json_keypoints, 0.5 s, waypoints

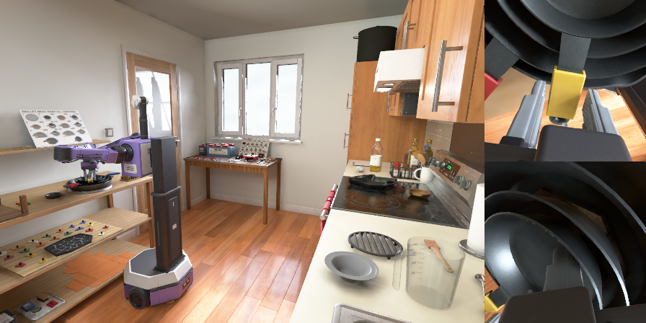R 503 107 67, -18 50 -84, 30 -79 -54, 0. L 355 223 109, -1 0 -100, -61 -80 0, 42. Base. Camera -1265 1536 574, 34 -92 -19, -94 -34 0
{"right": {"points": [524.5, 46.3, 167.9, 499.6, 114.6, 71.9, 505.5, 98.8, 61.2]}, "left": {"points": [355.9, 222.6, 228.9, 336.5, 198.1, 108.9, 374.2, 247.6, 108.8]}, "base": [0.0, 0.0, 0.000]}

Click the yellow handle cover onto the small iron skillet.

{"right": {"points": [525.6, 42.2, 198.8, 501.8, 110.2, 102.3, 507.5, 94.3, 91.7]}, "left": {"points": [378.9, 257.9, 265.5, 357.0, 236.0, 145.5, 400.1, 279.9, 145.4]}}
